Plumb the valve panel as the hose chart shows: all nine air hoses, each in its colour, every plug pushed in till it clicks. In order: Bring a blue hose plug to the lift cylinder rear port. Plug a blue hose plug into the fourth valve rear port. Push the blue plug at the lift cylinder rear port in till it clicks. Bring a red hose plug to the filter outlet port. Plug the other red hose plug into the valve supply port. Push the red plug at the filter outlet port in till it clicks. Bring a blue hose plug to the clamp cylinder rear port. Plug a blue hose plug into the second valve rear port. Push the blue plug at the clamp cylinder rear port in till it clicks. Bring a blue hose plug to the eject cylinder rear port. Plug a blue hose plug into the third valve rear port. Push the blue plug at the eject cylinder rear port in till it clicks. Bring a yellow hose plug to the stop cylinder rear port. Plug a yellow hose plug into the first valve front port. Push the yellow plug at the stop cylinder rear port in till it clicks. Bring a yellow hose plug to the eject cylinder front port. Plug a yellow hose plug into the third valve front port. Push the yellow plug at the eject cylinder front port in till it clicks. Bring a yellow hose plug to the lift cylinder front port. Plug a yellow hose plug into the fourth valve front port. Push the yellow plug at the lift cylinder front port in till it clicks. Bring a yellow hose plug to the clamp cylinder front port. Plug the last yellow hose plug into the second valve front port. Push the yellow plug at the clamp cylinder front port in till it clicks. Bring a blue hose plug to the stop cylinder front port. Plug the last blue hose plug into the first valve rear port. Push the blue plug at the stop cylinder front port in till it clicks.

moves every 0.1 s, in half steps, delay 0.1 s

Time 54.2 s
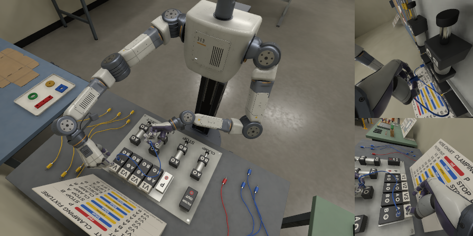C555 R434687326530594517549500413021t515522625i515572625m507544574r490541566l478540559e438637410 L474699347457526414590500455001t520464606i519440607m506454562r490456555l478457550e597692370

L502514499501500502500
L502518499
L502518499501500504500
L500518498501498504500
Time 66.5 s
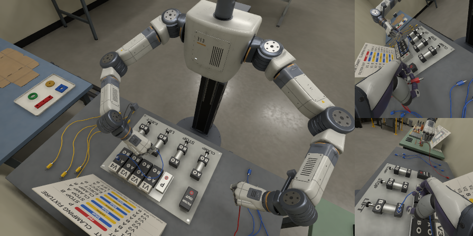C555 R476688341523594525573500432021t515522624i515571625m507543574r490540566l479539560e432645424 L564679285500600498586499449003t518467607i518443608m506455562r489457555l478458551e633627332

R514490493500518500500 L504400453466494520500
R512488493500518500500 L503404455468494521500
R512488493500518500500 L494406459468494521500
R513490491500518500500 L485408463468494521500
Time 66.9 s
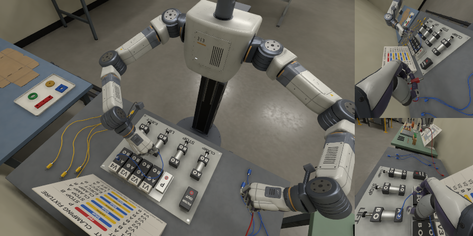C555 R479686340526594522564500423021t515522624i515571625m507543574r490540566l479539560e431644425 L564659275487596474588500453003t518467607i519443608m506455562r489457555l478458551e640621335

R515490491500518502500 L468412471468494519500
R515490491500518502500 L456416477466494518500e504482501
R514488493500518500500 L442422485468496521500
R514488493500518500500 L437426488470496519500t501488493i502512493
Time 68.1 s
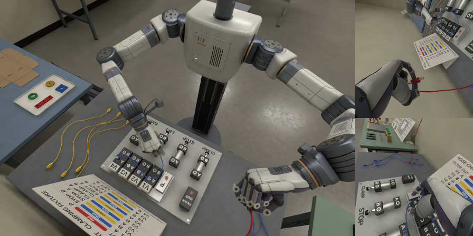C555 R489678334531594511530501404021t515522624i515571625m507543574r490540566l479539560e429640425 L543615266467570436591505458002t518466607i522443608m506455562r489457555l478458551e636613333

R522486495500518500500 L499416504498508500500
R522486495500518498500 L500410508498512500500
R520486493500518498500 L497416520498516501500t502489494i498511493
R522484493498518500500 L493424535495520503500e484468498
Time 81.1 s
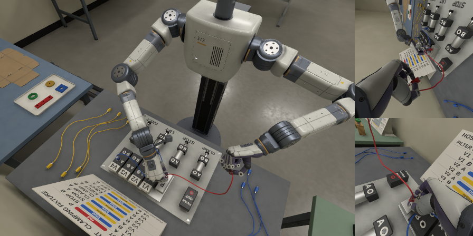C555 R493707313536593500507497400002t517534624i516557625m507545563r490543556l478542551e444653413 L551661301468566432591500458003t519467607i519443607m506455562r490457556l478458551e662620353

hold
R499520504502500500500
R499526506
R496532507
R496536507t501528488
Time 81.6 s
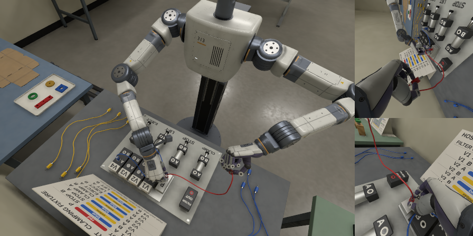C555 R494708313536593499507496400002t517535624i516557625m507545563r490543556l478542551e444653413 L551661301468566432591500458003t519467607i519443607m506455562r490457556l478458551e662620353

R497540505
R499536504
R499536506504500501500
hold
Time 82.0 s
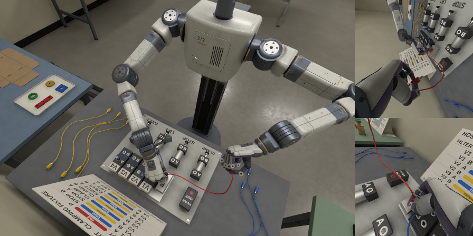C555 R493709313537593499507496400002t518535624i516557625m507545563r490543556l478542551e444654414 L551661301468566431591500458003t519467607i519443607m506455562r490457556l478458551e662620353

R499526504
R500516502
R500514502
hold
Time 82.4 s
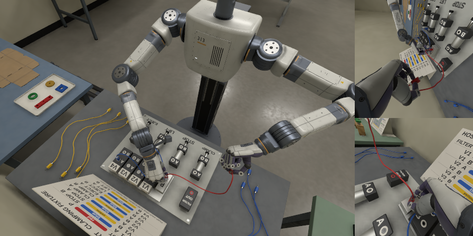C555 R493709313537593499507496400002t518534624i516556625m507545563r490543556l478542551e444654414 L551661301468566432591500458003t519467607i519443607m506455562r490457556l478458551e662620353

hold
R501510502t501522491i504477490 Lt499492496i501509494
R501504502t500508498i501492498 Lt499490495i501511493
R500504502t500499500i500501500
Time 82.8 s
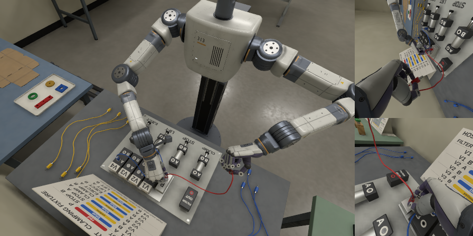C555 R493709313536593500507497400002t517534624i517557626m507545563r490543556l478542551e444654414 L551661301468566432591500458003t519467607i519443607m506455562r490457556l478458551e662620353

Rt500497500i499502499 L499502498t500490495
R498502501t500495499i499504499 L493506494498498500500
R494496500t499487500i499514499m500499505r500498503l500498504 L485514488496498501500
R484486498t498490501i499515500m500498507r500497504l500499503 L472524480491498504500
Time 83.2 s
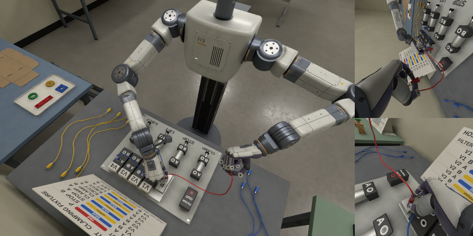C555 R493709313536593500507498400009t517530624i515561625m507545563r490543556l478542551e444654414 L550661300469565431591500459003t519467607i519443607m506455562r490457556l478458551e661621353

R478476498t499495500i500509500m500499504r500499505l501498506 L461536474486498507500e472520472
R476460498t499499500i500501500m499500506r500499503l501499503e481472501 L447546466482498508500
R477446494t499500500m499500505l500500503e482468499 L438552459477498509500t500489494i503512492
R475440483500498500500m500500505r500500502l500500502 L433560464475496510500t500486492i503514490
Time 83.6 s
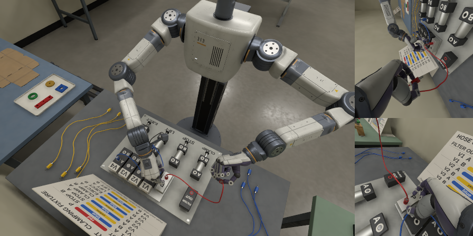C555 R489703313536593500507497400021t516522624i515573625m506544571r490540562l478539556e442651414 L541669293467556424592500460003t519467607i519443607m506455562r490457556l478458551e655625347

R477442469502494500500m500500502r500500502 L433562471474496512500t501483491i504516488
R474448450501492502500r500500502l501500502 L437564482474496512500t501481489i504518486
R471458435501490502500r500500502 L445562490475496510500t501479487i505520485
R472472433501490502500r500500502l500500501 L458560502477496509500t501477485i505522483
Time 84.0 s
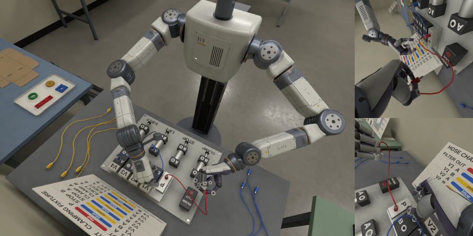C555 R483691305535594502511498401021t515522624i515572625m506543574r490540564l479540559e443645410 L527681288465540415593500462002t519467607i519443607m506455562r490457556l478458551e644643343

R475480436501490502500r500500502 L470556511482496508500
R481488452501492502500 L483554518488496505500
R488492468 L490548522493498504500t501478486i505520484
R491498485 L495542521493498502500t501482489i504517487m500499499r500499499l500499499
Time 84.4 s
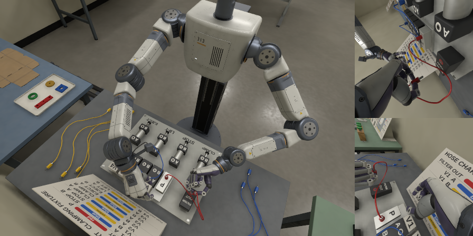C555 R479688294534594506518500402021t515522624i515572625m506543574r490540566l478540559e455639397 L522692290466529411593500464002t519467607i519444608m506455562r490457556l478458551e637664351

R495498495500500500500 L497534520t500487493i503513491m500499498r500499498
L498524514t499490494i502511492m500499499r500499499
R500500500 L498516508498500501500
Li500511492m500501501
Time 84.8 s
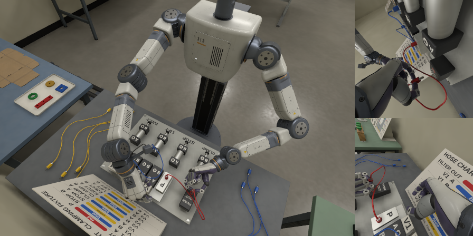C555 R478687293534594506518500402021t515522624i515572625m506543574r490540566l478540559e458638395 L521698294466526410594500465003t518467607i524444608m506454561r490456555l478457550e635672357

L500504502
Lt503489494i494509494r500501501l501501501
hold
hold
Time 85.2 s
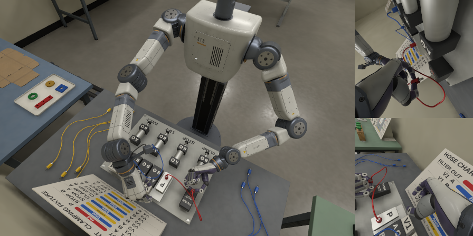C555 R478687293534594506518500402021t515522624i515572625m506543574r490540566l478540559e458638395 L521699294466525409594500465002t517466607i519443608m506455562r490457556l478458550e635674359

hold
hold
hold
L500506500504500501500
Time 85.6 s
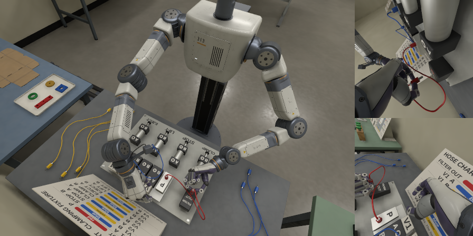C555 R478687293534594506518500402021t515522624i515572625m506543574r490540566l478540559e458638395 L521699294466525409594500465002t518466607i518443608m506455562r490457556l478458551e635674359

L500514500505500503500
L498518500507500506500t502490495m500500501
L498520501506500508500
L498518500506498508500
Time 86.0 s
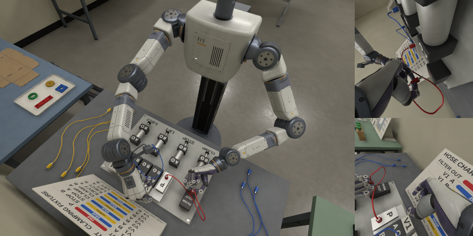C555 R478687293534594506518500402021t515522624i515572625m506543574r490540566l478540559e458638395 L521701294465528410594504465002t518466607i519443608m506455562r490457556l478458551e634675360

L498518501505498505500t500488494i502512494
L498516500
L500516500502500500500
L500514500
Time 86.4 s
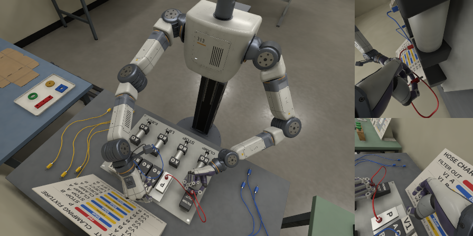C555 R478687293534594506518500402021t515522624i515572625m506543574r490540566l478540559e458638395 L520705294465529411594508466002t518466607i518443608m506455563r490457556l478458551e633678363

L500514500
L503514503t501487493i502513492
L504514507t502486493i503514492
L507518506t502484491i501517490
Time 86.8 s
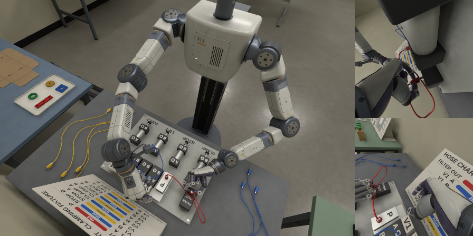C555 R478687293534594506518500402021t515522624i515572625m506543574r490540566l478540559e458638395 L520707294465529411594509466002t516466607i522443609m506455563r490457556l478458551e632679364

L505518503t504481489i500518487
L503518503t506478487i504521485
L501520502t506476485i504523482
L501518502t506475483i505525480
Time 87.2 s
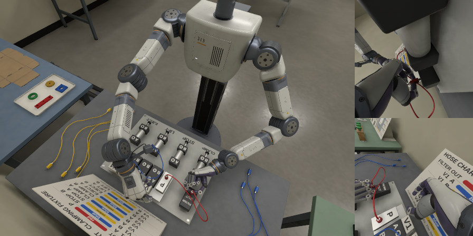C555 R478687293534594506518500402021t515522624i515572625m506543574r490540566l478540559e458638395 L521709295465529411594509466002t514466607i519443610m506455563r490457556l478458551e632680365

hold
L500506502
L498500501i506525479
L498498501
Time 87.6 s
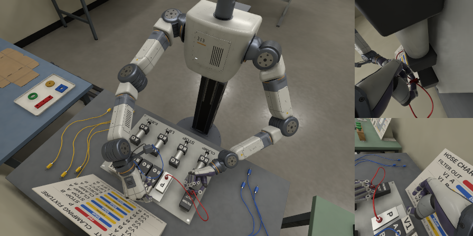C555 R478687293534594506518500402021t515522624i515572625m506543574r490540566l478540559e458638395 L521709295465529411594508466001t514465606i518443610m506455563r490457556l478458551e632680366

hold
hold
L498496501t504486493i503514491
Lt499500500i500501500
Lt500502500i500498500
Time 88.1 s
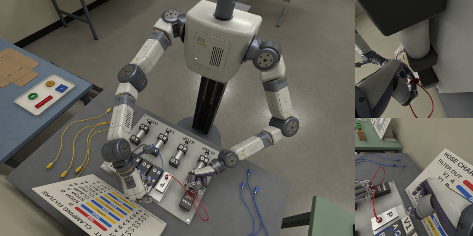C555 R478687293534594506518500402021t515522624i515572625m506543574r490540566l478540559e458638395 L521709295465530411594508466002t515466607i518443610m506455563r490457556l478458551e632680365

L498496501t500505501i500496500
L501496504t500510499i499487498m500501503r500501502l500501501
L506496510t501512500i499488498m500501507r500502504l501503503
L512494519t502506500i499493498m500502507r500501503l501502505
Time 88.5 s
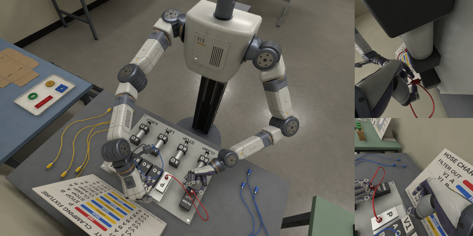C555 R478687293534594506518500402021t515522624i515572625m506543574r490540566l478540559e458638395 L521708296465530411594509466014t514474607i518434609m506456565r490458557l478459552e632680365

L513488528t502500500m500500506r500501506
L515484537502502499500i500501500m500500504l500500502
L513476536505504497500m500499503r500501505l500500502
L513470528510506492500t501499500r500500502
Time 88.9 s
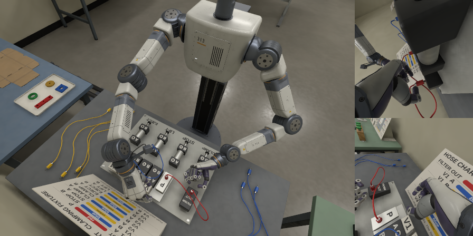C555 R478687293534594506518500402021t515522624i515572625m506543574r490540566l478540559e458638395 L524705302464531412593508465018t516476607i517430608m506457572r490460564l479461556e637679368

L512462519516508487500m500500501r500500502l500500502
R508500502500504500500 L510458511521512483500
R516502504500508500500 L507456504526514480500l501500502
R529502507500516502500 L511452497526514478500e509372416
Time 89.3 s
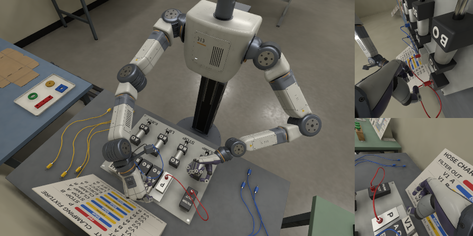C555 R479687293534594506516500401021t515522624i515572625m506543574r490540566l478540559e457638395 L526698306462544419591504460017t517475607i517431608m506456574r490460566l478461558e643665356

R541502510500522502500 L511452497528514478500e503380433
R558500515500530500500e470496519 L515456498528514478500e497388446
R568502517500534498500e476490514 L520460495529514476500e494400459
R574500519500536498500e485488509 L527468490531512477500
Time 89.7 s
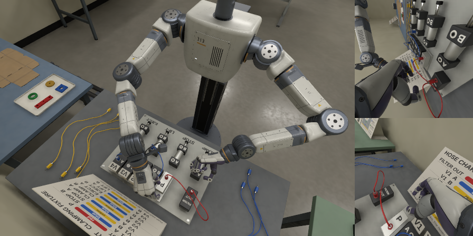C555 R489688295534594500500500400021t515522624i515572625m506543574r490540566l478540559e452640399 L528690306464564432587498452017t517475607i517431608m506457574r490460566l479461559e644641342

R574504519500538500500 L534478490531510477500
R572504516500538500500 L541490492531510477500
R570506516500536500500 L548498491531508475500
R564512514500532500500 L550500488529506474500
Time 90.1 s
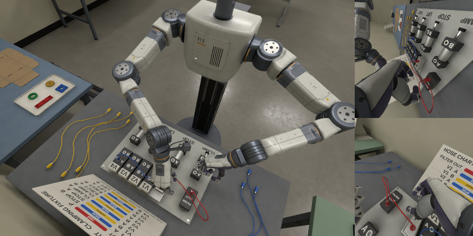C555 R503688299532594491474500403021t515522624i515572625m506543574r490540566l478540559e451638399 L536687305472582450583495445017t517475607i517431608m506457574r490460566l479461559e644629339

R553520509500528500500 L550502488529506474500
R542532505500520498500 L550504488529506474500
R531542500500512498500 L550504488529506474500
R521550497502506500500 L550504488529506474500
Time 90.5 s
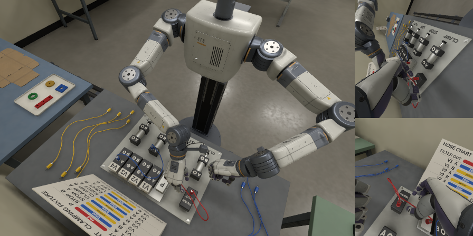C555 R513692300531594486459500409021t515522624i515572625m506543574r490540566l478540559e457642396 L546688304484593466580492440017t517475607i517431608m506457574r490460566l479461559e643627338

R518548492 L550504488529506474500e481492487
R519544490 L552508489529506474500e475492483
R521534489 L550512488529506476500
R521524491e525508492 L550522488529504474500
